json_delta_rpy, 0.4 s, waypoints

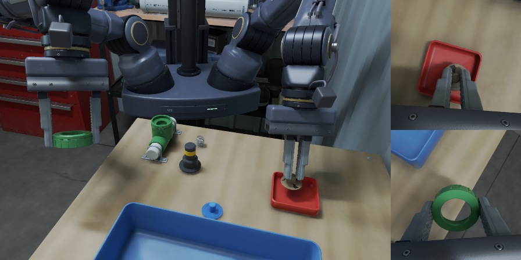R 613 -236 151, 43 -3 -90, 26 -95 16, 56. L 622 140 57, 41 -7 -91, -16 -99 0, 11. Camera 1014 -87 433, -82 9 -57, 10 99 2

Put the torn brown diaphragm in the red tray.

{"right": {"position": {"x": -0.1, "y": -0.1, "z": 0.1}, "grip": 0.42}, "left": {"position": {"x": 6.4, "y": 7.9, "z": -1.7}, "rotation": {"roll": -0.2, "pitch": -0.6, "yaw": 1.0}, "grip": 0.00}}
